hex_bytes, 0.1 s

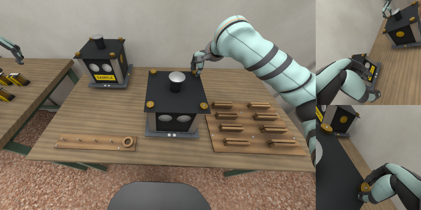R 159 304 406, 0 100 1, -20 -1 98, 23, tips 13 23 105, 18 55 106, 4 62 105. L -411 177 275, 0 100 0, -60 0 -80, 34, tips 13 -16 104, 18 -63 105, 3 -63 105. Base. Head 2 42. Camera 1300, 0 80 60, 100 1 0

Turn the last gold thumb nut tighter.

800800800800800800F4E80C8717C08017AE7E68007D67F580080080080080080094B800800800800800800800800800800800800800800
